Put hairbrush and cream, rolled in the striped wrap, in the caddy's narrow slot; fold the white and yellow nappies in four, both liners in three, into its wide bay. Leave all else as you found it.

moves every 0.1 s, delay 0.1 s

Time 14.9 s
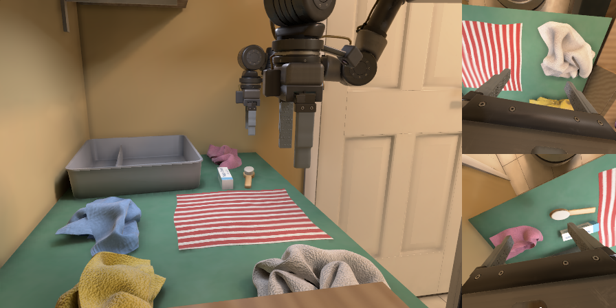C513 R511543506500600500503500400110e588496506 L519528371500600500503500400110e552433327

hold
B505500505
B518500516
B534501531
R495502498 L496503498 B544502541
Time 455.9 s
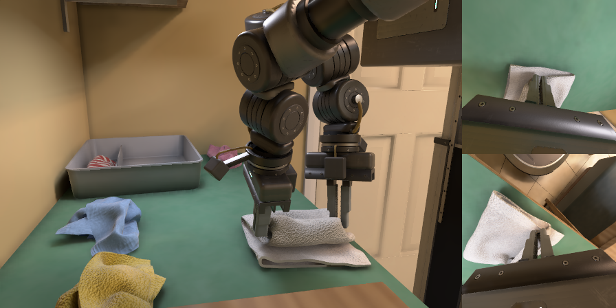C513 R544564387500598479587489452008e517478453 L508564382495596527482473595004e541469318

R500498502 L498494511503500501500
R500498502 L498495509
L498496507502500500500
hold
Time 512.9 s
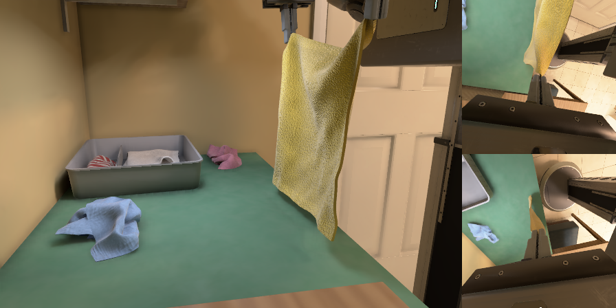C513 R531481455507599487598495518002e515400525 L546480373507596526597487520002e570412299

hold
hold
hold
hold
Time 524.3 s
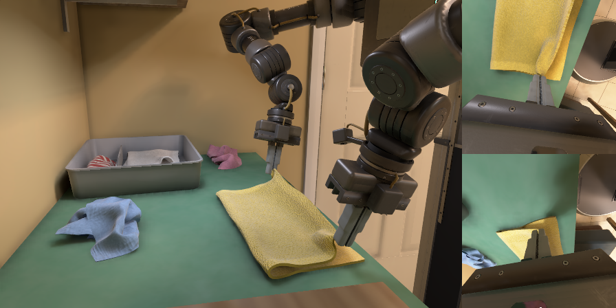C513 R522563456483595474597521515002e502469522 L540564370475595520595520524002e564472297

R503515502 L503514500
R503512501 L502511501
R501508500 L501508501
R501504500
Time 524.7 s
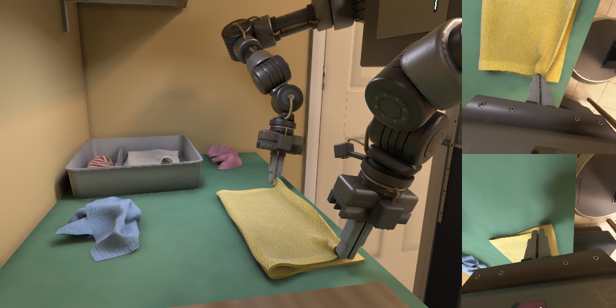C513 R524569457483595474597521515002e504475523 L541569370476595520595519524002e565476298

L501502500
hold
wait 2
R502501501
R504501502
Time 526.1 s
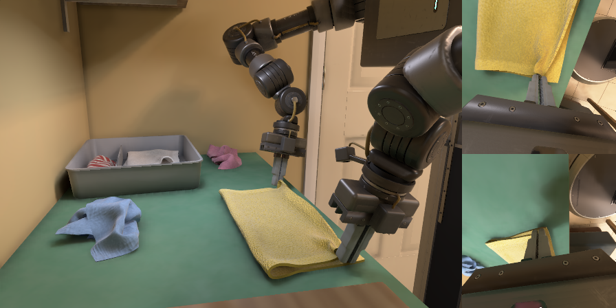C513 R526570458483595474596521516011e505477524 L542570370476595520595519524010e566477298

R501500500500500499505 L501499500500500500506
R500499502 L502498498
R500498504 L503497496
hold
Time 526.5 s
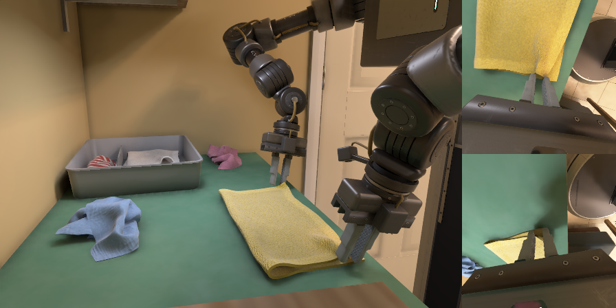C513 R526570458484595474597520516016e505476525 L543570369476595520595519524016e566476297

R500499502 L502498498
R500498502 L501498499
R499496503500500500504 L501496497500500500505
R500493506 L501492496
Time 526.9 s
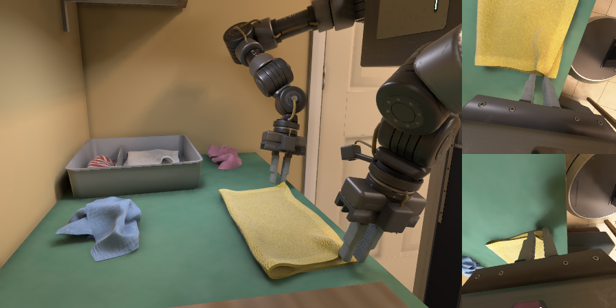C513 R527569459484595474597520516020e505476526 L544569369476595520595520524021e567476297

R499491508500500501503 L502489494500500500503
R500490509 L501487494
R500489508500501500506 L500486494500500500505
R499485506501504498500e494481496 L498483497499498499500
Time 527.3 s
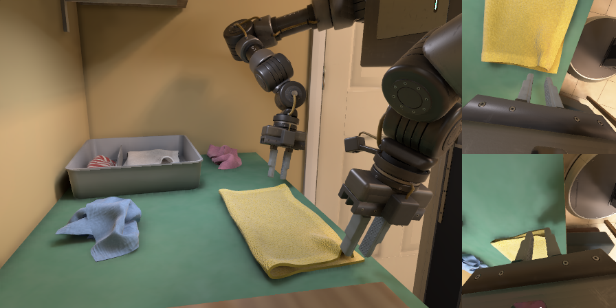C513 R526565463484595474597521515029e505473529 L544564366475595520595520524029e569472294

R499480504502507497506 L495479499498496497504
R499476503503509496500 L493475501498495495500
R499474502503510495507 L491473501497495495505
R499472502503511494500 L491472502497494495500
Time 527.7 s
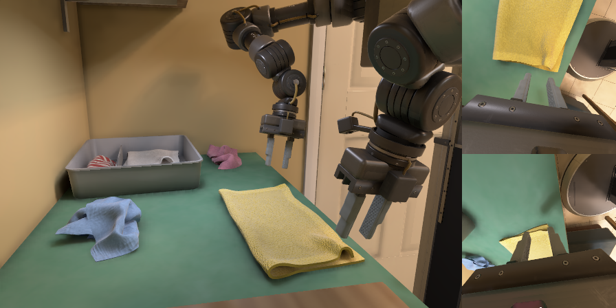C513 R526556464486597478599516505042e501462524 L542555366479596516594516529038e561464297

R499473502503511495503 L492473502497494496500e474470516
R500477502503509496500 L494478502497495496500
R500483501502507497500 L495484501498497497500
R500491501 L497491500499498498500
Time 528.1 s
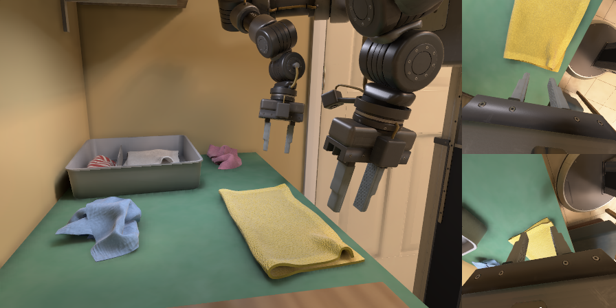C513 R526548465489598483599511494045e500453520 L539547367483598512593512535038e554455301

L499496500500499499503
R500500500501500500500 L500499500
R500500500
hold
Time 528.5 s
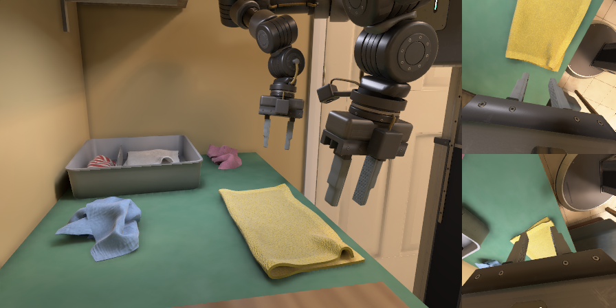C513 R526547465489598484599510492045e499450518 L539545367484598512593511536041e553453302

hold
hold
R500501499500502500500 L495500507500498500500
R501503498499503499504 L489500516500495499505
R501505496500505498500 L480499527501491498500
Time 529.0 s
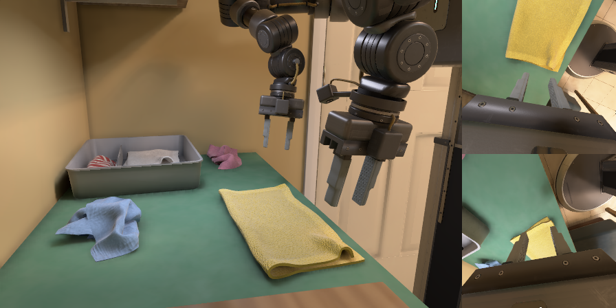C513 R526547465489598485599510491045e499450518 L538545367484598511592511536041e552453303

R500507496500507498503 L474499534502488497507
R501508495500508498500 L471499538502486496500
R501508495500508498503 L471499539502486496503e468495540
R501508495500508498500 L471498539502486497500e472497539
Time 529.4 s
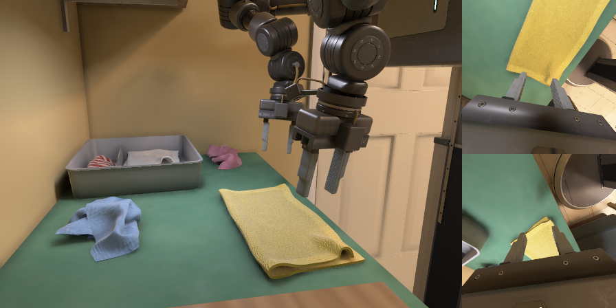C513 R526549463490598485598507483052e499452516 L529545379486598511587507550050e540452315

R502508495500508498500 L472499538502487497503e476497537
R502508495500508498500 L473502539502487497500
R501507494500508498505 L473504540501488497500
R501507495500507497500 L476509539500489498500
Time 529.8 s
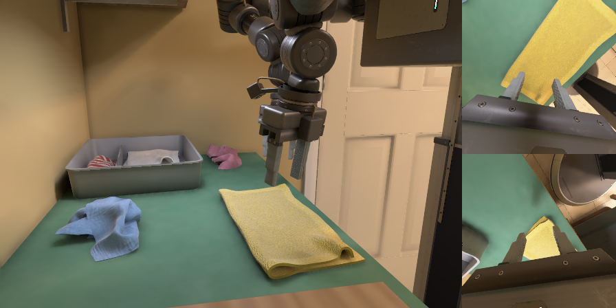C513 R526552461491599486596505472055e499455513 L518545394489599511576501565056e530451331

R501508495500508497503 L477512539499490498500
R502508495500508498500e499504492 L478513539499490499500
R502507495500508498500 L478514541499490498503
R501507495500508498500 L478514540499491499500
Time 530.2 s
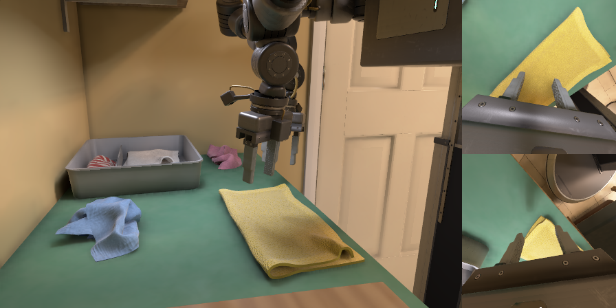C513 R527556459493599487592501461063e499457510 L508550411491599509565499576056e522457353

R501508495500508498505 L478514540499491498500
R501508495500508498500 L478513540499491498500
R501508495500507498503 L478513540499490498503
R501507495500507498500 L478514539498490499500
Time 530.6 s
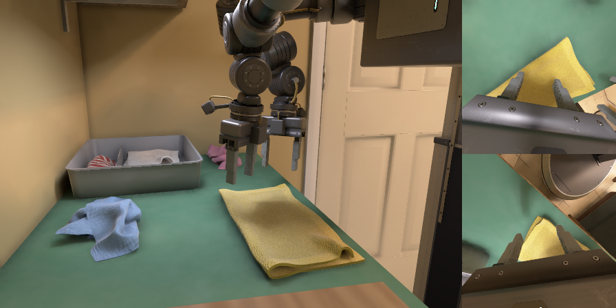C513 R527559457495599488587499451071e499460508 L499555427493600506555499584062e520462372

R502507495500508498500 L478514538498491499500
R502506495500507498500 L482511533499493499500
R501505497500505498500 L487507524500494500500
L493504513500497500500
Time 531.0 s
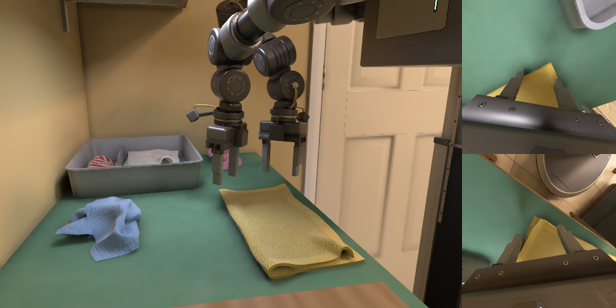C513 R528561455497599489582496443071e499463507 L491560441495600503545499589062e523466392

hold
L499500500
R501500499
hold
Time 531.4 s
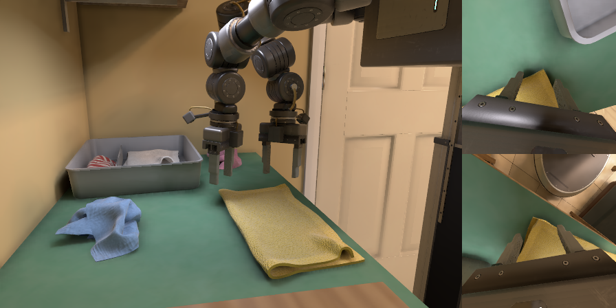C513 R528562455497599489582496442071e499463507 L490561443495600503544499590062e523466394

R500501500 L500501500
R500503500 L501504501
R500507500501500500500 L501508501500499500503
R501511500 L502512502
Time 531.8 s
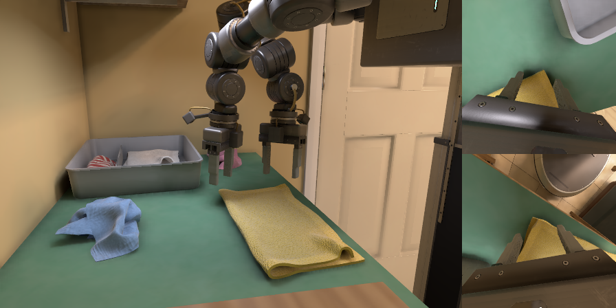C513 R528562455497599489582496442071e499463507 L490561443495600503544499590062e523467394

R501514500 L502515502500499500504
R501514500 L503516502
R500514500500500501500 L501515502
R500514500 L501515501
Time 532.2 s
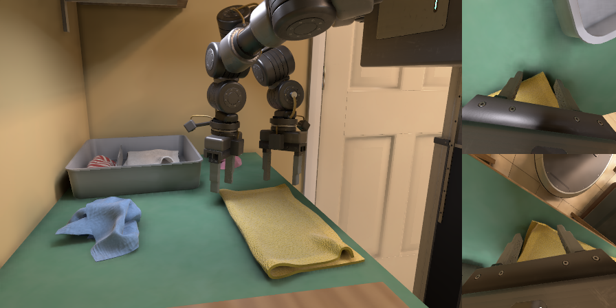C513 R528568454497599489582496442071e500469506 L491567444495600503542499591066e525471396

R500512500 L500513500
R500510500 L500511500
R500506500 L500507500
hold
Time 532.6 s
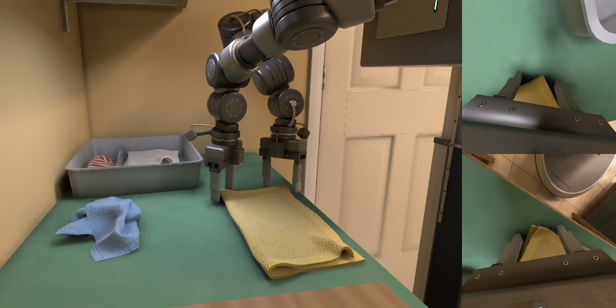C513 R528572454496599490582497442071e501472506 L491572444495600503542499591066e526474398

hold
R500500500
hold
L500500500
R500501500 L500501500
R500502500 L500502500
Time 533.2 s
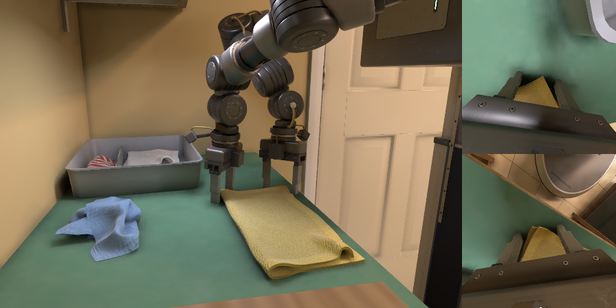C513 R528573454496599489582497442071e501472507 L491573444495600503542499591066e526475398

R500503500 L500503500
L500504500
hold
R500503500500500499495 L500504500501500500495
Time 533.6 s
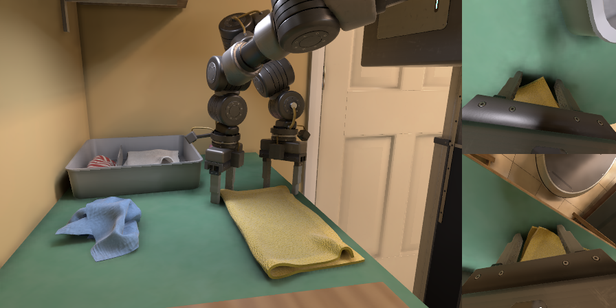C513 R528573454496599490582498442071e501472506 L491573444494600503542500591066e527475399

L500503500
hold
hold
R501503499499500499494 L501503501501501499494
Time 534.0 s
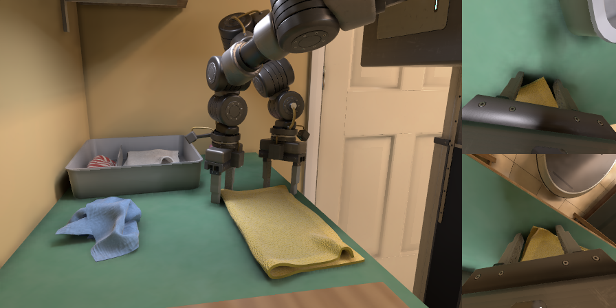C513 R528573455495599490582498442066e501472506 L491573444494600503542500591061e526475398

hold
R502502497499500498493 L501503502501500499494
L501503502501500500500
R503502497499500498493 L502503502501500500494
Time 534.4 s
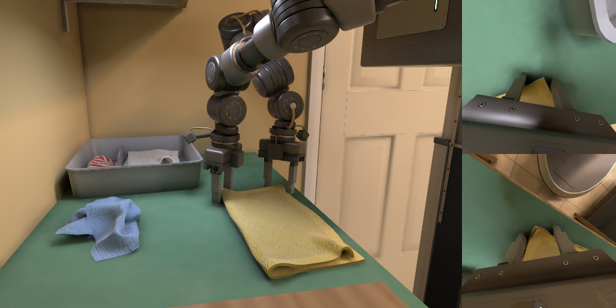C513 R527573455495599491582499442055e501472506 L491573443495600503543500590050e526475398

hold
R502503498499500499497
hold
R502502498498500499495 L502503501501500499495
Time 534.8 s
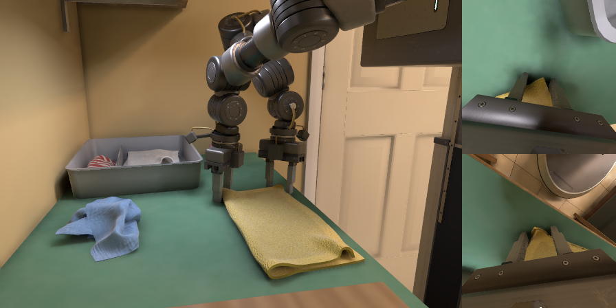C513 R527573455495600491582499442047e501472505 L491573443494600503543500590044e526475398

hold
R502502497499500498493 L502503502501500500494
hold
R502502497499500499494 L502503502501500500493
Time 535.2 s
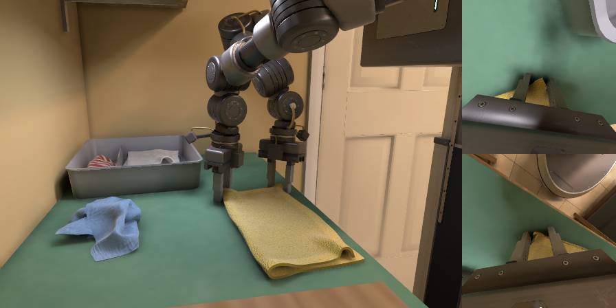C513 R527573455496600491582498442037e501472506 L491573443494600503543500590034e526475398

hold
R501503498498499499497
hold
R501502498499500499496 L502503501501500499494
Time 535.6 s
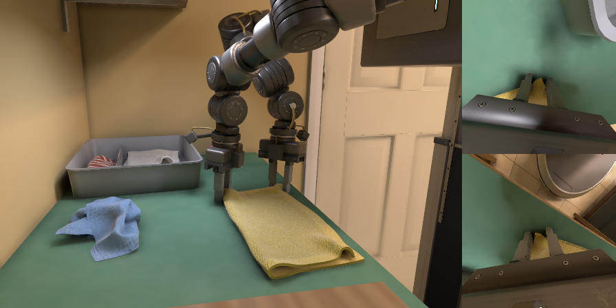C513 R527573455496599491582498443029e501472506 L491573443494600503543500590028e526475398

hold
R502502498499500499497
hold
R501503498499500499495 L502503500500500500494
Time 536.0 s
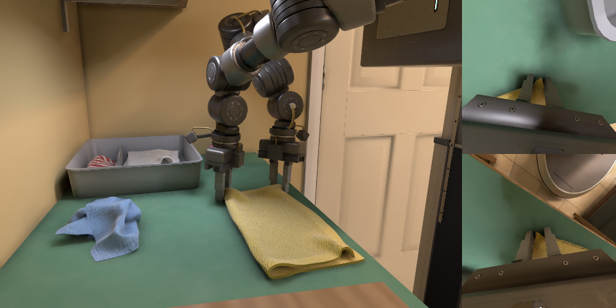C513 R527573455496599491582498442023e501472506 L491573444494600503543499590023e526475398

hold
R501502498499500499494 L502503502501500499494
hold
R501502498499500499495 L502504501500500499496
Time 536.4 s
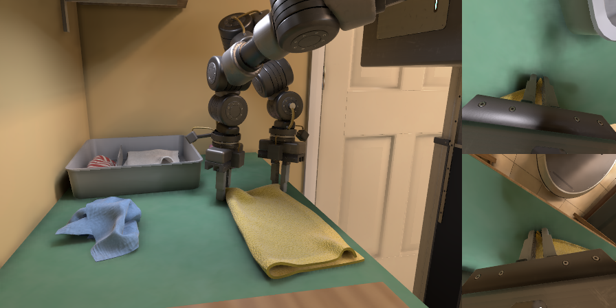C513 R527573455496599491582498442013e501472506 L491573444494600503543500590012e526475398

R501503498
L503503502
L502503502501500499495
R501502498 L502503501
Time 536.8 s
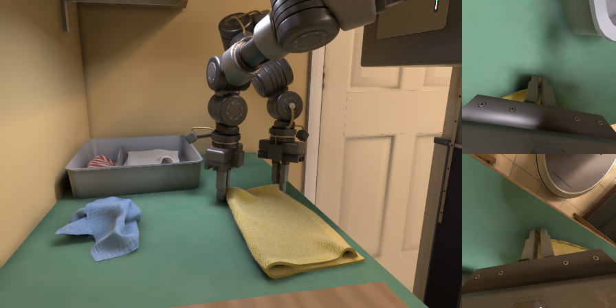C513 R527573454496599491582498442009e501472506 L491573443494600503543500590005e526475398

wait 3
R501503498
hold
L502504500
R501502498
hold
L502503500
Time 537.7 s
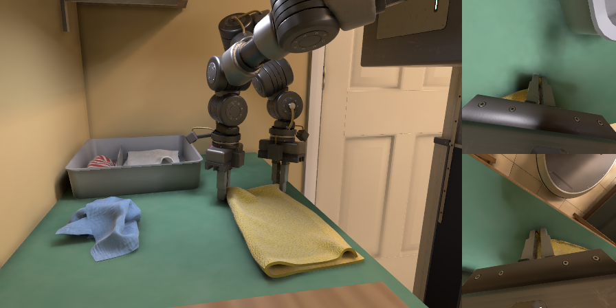C513 R527573454496599491582498442009e501472506 L491573444494600503543500590004e526475398

R501503498
hold
hold
R501502498 L502504500
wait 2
L502503500
R501503498
hold
L502504500
R501502498
hold
L502503500
R501503498
hold
R501502498
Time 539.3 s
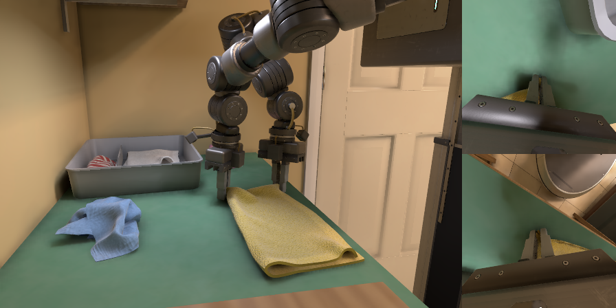C513 R527573454496599491582498442009e501472506 L491573444494600503543500590004e526475398

L502504500
hold
hold
R501503498 L502503500
hold
hold
L502504500
R501502498
hold
L502503500
R501503498
hold
hold
R501502498 L502504500
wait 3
R501503498 L502503500
hold
hold
R501502498 L502504500
hold
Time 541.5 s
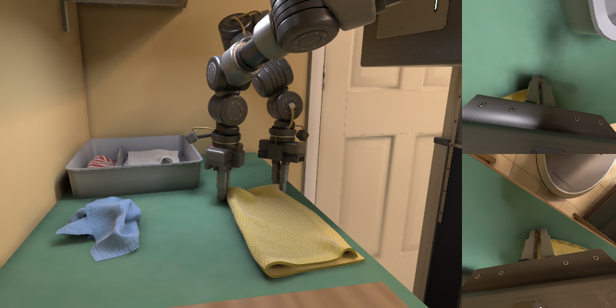C513 R527573454496599491582498442009e501472506 L491573444494600503543500590004e526475398

hold
hold
R501501499 L502502500
R501500499 L502501500
R501499499 L502500500
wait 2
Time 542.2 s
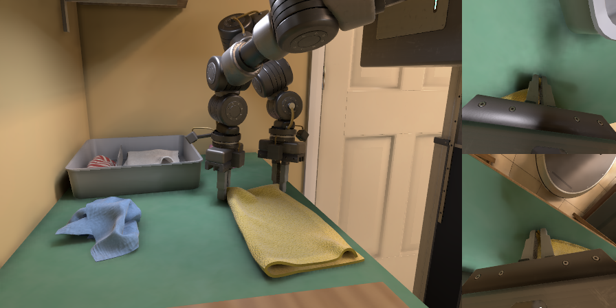C513 R527573454497599490582497442008e501472506 L491573444495600503543499590004e526475397

hold
hold
hold
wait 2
R501495498 L500495498
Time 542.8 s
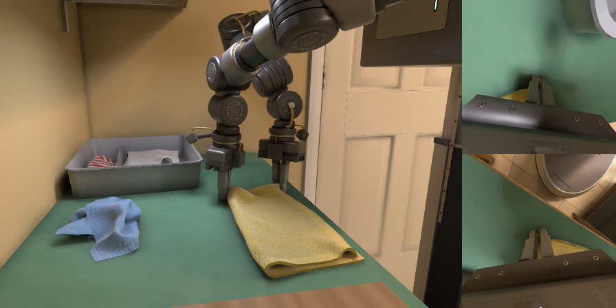C513 R527573454497599490582497442008e501472507 L492573444495600503543499590004e526475397

R501490497 L501490497501499501500
R502484494500500501500 L501483494
R502480493 L502479492502498500500
R503478491 L503477491502498499500
